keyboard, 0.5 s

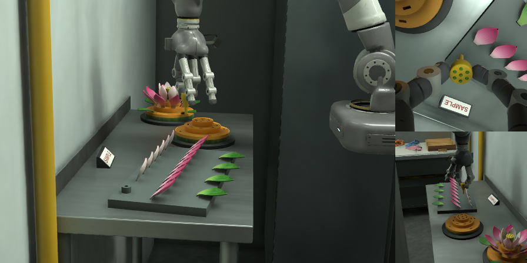R -23 349 1791, -1 100 -1, 41 -1 -91, 25, tips 0 -25 176, 30 106 171, 0 23 178, -30 106 171. Base. Camera 527, 1 25 97, 100 -2 0

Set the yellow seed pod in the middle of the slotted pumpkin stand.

> d40 f16 w123 q2 x15
